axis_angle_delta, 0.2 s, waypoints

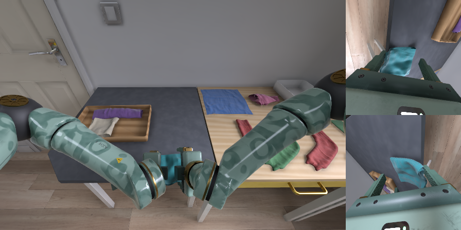R 430 -28 49, 57 25 -78, -80 -2 -60, 100. L 428 59 39, 56 0 -83, 83 0 56, 88. Base. Head 0 42. Camera 192 0 501, 74 0 -67, 0 -100 0

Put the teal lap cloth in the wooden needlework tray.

right position: -0.2 0.0 -0.1; rotation: -0.01 0.02 -1.00 0.3
left position: -0.2 0.0 -0.1
base: 0.0 0.0 0.0
